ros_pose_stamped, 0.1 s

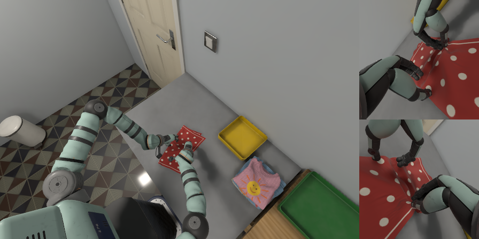R 547 153 13, 2 1 -100, 77 63 3, 0, tips 13 35 103, 19 44 105, 4 45 104. L 504 246 21, 9 -1 -100, -99 7 -10, 33, tips 13 -17 104, 18 -62 105, 3 -62 106. Base. Camera 394 -127 983, 22 43 -88, 78 -61 -11
right_pose: {position: {x: 0.5467, y: 0.1531, z: 0.0134}, orientation: {x: 0.429, y: 0.903, z: 0.011, w: 0.008}}
right_gripper: {position: 0.0000}
right_thumb: {thumb_x: 0.0129, thumb_y: 0.0354, thumb_z: 0.1032}
right_index: {index_x: 0.0187, index_y: 0.0440, index_z: 0.1046}
right_middle: {middle_x: 0.0036, middle_y: 0.0448, middle_z: 0.1042}
left_pose: {position: {x: 0.5037, y: 0.2456, z: 0.0208}, orientation: {x: -0.682, y: 0.730, z: -0.034, w: 0.033}}
left_gripper: {position: 0.0326}
left_thumb: {thumb_x: 0.0126, thumb_y: -0.0167, thumb_z: 0.1044}
left_index: {index_x: 0.0179, index_y: -0.0620, index_z: 0.1051}
left_middle: {middle_x: 0.0029, middle_y: -0.0619, middle_z: 0.1056}
base: {forward: 0.0000, left: 0.0000, turn_left: 0.000}

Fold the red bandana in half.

right_pose: {position: {x: 0.5466, y: 0.1531, z: 0.0113}, orientation: {x: 0.429, y: 0.903, z: 0.011, w: 0.008}}
right_thumb: {thumb_x: 0.0162, thumb_y: 0.0589, thumb_z: 0.0911}
right_index: {index_x: 0.0164, index_y: 0.0287, index_z: 0.0971}
right_middle: {middle_x: 0.0037, middle_y: 0.0375, middle_z: 0.1004}
left_pose: {position: {x: 0.5039, y: 0.2461, z: 0.0126}, orientation: {x: -0.682, y: 0.729, z: -0.035, w: 0.033}}
left_gripper: {position: 0.0329}
left_thumb: {thumb_x: 0.0129, thumb_y: -0.0169, thumb_z: 0.1044}
left_index: {index_x: 0.0179, index_y: -0.0621, index_z: 0.1050}
left_middle: {middle_x: 0.0030, middle_y: -0.0619, middle_z: 0.1051}
